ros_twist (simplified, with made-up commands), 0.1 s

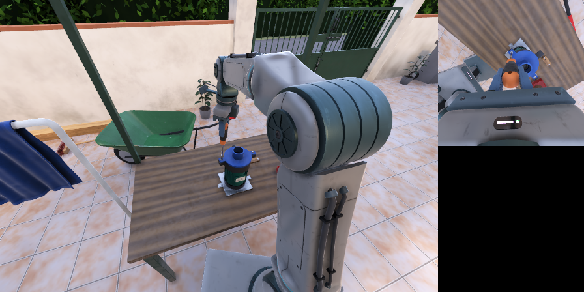R 501 201 380, 1 4 -100, 97 -26 0, 31. Base. Head 7 42. Camera 6 160 750, 73 9 -67, 12 -99 0

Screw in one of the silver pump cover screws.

twist: {linear: {x: 0.011, y: -0.002, z: 0.050}, angular: {x: 0.01, y: 0.01, z: 0.77}}
gripper: {position: 0.000}
cmd_vel: {linear: {x: 0.000, y: 0.000}, angular: {z: 0.00}}
head: {pan: 0.00, tilt: 0.00}
